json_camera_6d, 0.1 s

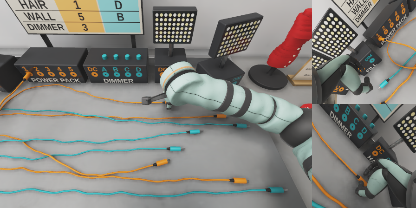R 40 -8 509, 0 62 79, -1 -79 62, 10, tips 15 23 91, 14 56 91, 5 36 63. L -594 -50 443, 0 61 79, -9 79 -61, 11, tips 14 -23 90, 14 -56 91, 6 -37 62. Base. Head 0 34. Camera 1205, 0 -61 -79
{"right": {"position": [0.040, -0.008, 0.509], "rotation": [-1.000, 0.011, -0.007, -0.013, -0.786, 0.618], "gripper": 0.010, "thumb": [0.015, 0.023, 0.091], "index": [0.014, 0.056, 0.091], "middle": [0.005, 0.036, 0.063]}, "left": {"position": [-0.594, -0.050, 0.443], "rotation": [0.996, 0.069, -0.053, -0.087, 0.787, -0.611], "gripper": 0.011, "thumb": [0.014, -0.023, 0.090], "index": [0.014, -0.056, 0.091], "middle": [0.006, -0.037, 0.062]}, "base": [0.000, 0.000, 0.000], "head": [-0.002, 0.592]}

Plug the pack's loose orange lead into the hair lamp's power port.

{"right": {"position": [0.039, 0.000, 0.518], "rotation": [-1.000, 0.010, -0.009, -0.014, -0.787, 0.617], "gripper": 0.010, "thumb": [0.014, 0.022, 0.091], "index": [0.014, 0.056, 0.092], "middle": [0.005, 0.036, 0.063]}, "left": {"position": [-0.594, -0.050, 0.443], "rotation": [0.996, 0.069, -0.053, -0.087, 0.787, -0.611], "gripper": 0.011, "thumb": [0.014, -0.023, 0.090], "index": [0.014, -0.056, 0.091], "middle": [0.006, -0.036, 0.062]}, "base": [0.000, 0.000, 0.000], "head": [-0.005, 0.589]}
